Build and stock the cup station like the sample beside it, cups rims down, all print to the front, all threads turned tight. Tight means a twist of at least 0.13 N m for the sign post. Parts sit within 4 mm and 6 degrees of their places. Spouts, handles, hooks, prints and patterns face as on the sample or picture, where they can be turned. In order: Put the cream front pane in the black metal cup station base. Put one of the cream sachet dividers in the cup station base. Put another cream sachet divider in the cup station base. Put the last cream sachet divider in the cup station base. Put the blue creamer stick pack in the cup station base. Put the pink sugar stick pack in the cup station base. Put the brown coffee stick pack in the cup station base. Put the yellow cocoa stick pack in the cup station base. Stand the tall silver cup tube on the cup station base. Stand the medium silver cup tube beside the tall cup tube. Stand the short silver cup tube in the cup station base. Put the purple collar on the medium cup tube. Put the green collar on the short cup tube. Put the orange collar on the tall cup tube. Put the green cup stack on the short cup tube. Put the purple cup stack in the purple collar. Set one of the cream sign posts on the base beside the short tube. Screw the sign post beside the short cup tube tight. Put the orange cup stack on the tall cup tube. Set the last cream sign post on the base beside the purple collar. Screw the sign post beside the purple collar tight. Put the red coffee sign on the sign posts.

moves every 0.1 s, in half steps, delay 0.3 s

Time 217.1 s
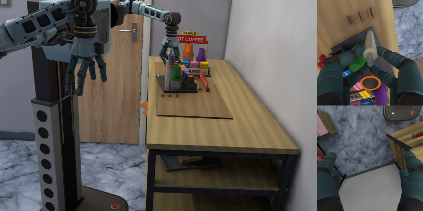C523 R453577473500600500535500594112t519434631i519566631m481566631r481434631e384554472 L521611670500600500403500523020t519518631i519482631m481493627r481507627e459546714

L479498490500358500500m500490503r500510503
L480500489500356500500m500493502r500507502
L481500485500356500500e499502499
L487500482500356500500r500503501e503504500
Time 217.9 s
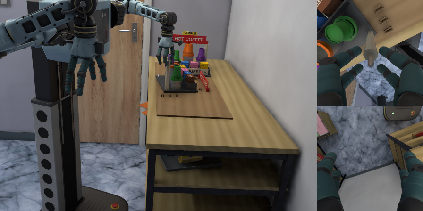C523 R453577473500600500535500594112t519434631i519566631m481566631r481434631e384554472 L516611667500600500469500405029t519523631i519477631m481478631r481522631e456546714

L508500480500356500500e524504498
L513498484500356500500e524504498
L517498486500356500500e528506497
L520498491500356500500e525506497
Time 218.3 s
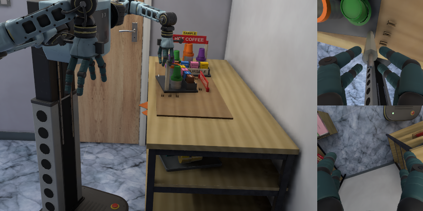C523 R453577473500600500535500594112t519434631i519566631m481566631r481434631e384555472 L516611664500600500549500413029t519523631i519477631m481478631r481522631e460547714

L520500494500356500500e523506497
L520500500500356500500
L520500505500356500500
L518500510500356500500
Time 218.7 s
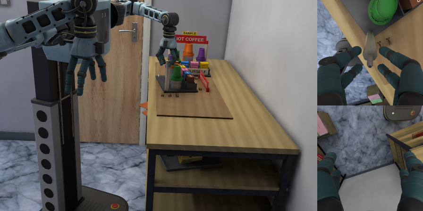C523 R453577473500600500535500594112t519434631i519566631m481566631r481434631e384554472 L519611661500600500597500476029t519523631i519477631m481478631r481522631e464548713

L517498514501356499500
L513498515501356499500
L510498518500356500500e499504501
L506500520500356500500e492504503
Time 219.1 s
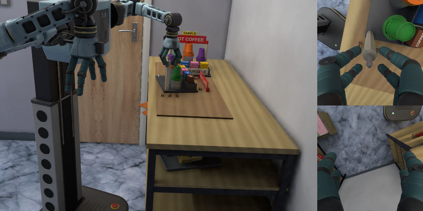C523 R453577473500600500535500594112t519434631i519566631m481566631r481434631e384554472 L522611662500600500584501555029t519523631i519477631m481478631r481522631e466547713

L503500523500358500500e489504503
L496500524500358500500e483500503
L493500524500364500500e479498504
L493498516500402500500
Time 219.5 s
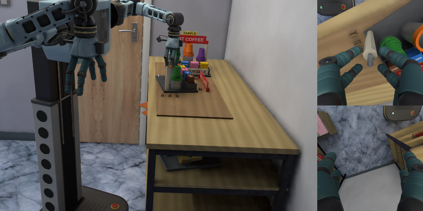C523 R453577473500600500535500594112t519434631i519566631m481566631r481434631e384554472 L524611665500600500517500599029t519523631i519477631m481478631r481522631e465548713

L494498509500446500500
hold
hold
hold
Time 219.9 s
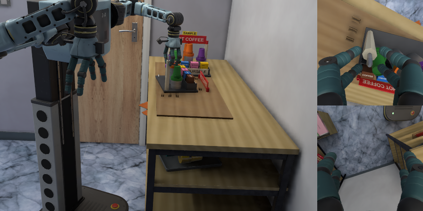C523 R453577473500600500535500594112t519434631i519566631m481566631r481434631e384554472 L524611668500600500448500586029t519523631i519477631m481478631r481522631e463548714

hold
Lt500495500i500506500m500504500r500495500
hold
Lt500495500i500506500m500504500r500495500
Lt500495500m500504501r500495500
